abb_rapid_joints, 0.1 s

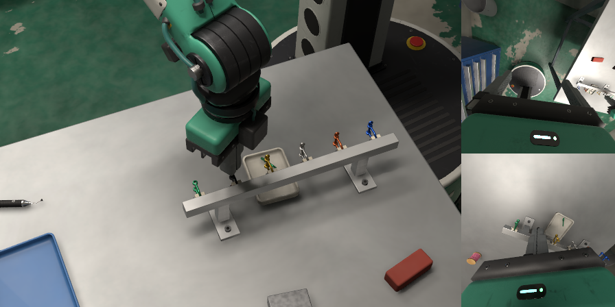R joints 12 114 -32 117 104 -63 -12, 386 -560 79, 0 0 -100, -45 89 0, 1. L joints 115 5 -90 74 -66 98 -109, 573 -73 322, 0 0 -100, 0 -100 0, 110. Torso joints 539. Camera 884 -813 887, -52 26 -82, 47 88 -1
T_ROB_R: MoveAbsJ [11.6,114.0,-32.0,116.8,104.0,-63.1,-12.2], vmax, fine, tool0;
T_ROB_R: g_MoveTo 0.5;
T_ROB_L: MoveAbsJ [115.2,5.5,-90.4,74.4,-66.2,98.4,-109.3], vmax, fine, tool0;
T_ROB_L: g_MoveTo 110.0;
Set_torso [538.8];

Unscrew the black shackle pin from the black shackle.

T_ROB_R: MoveAbsJ [14.3,112.2,-32.7,116.8,102.3,-65.4,-38.6], vmax, fine, tool0;
T_ROB_R: g_MoveTo 0.0;
T_ROB_L: MoveAbsJ [115.2,5.5,-90.4,74.5,-66.2,98.4,-109.3], vmax, fine, tool0;
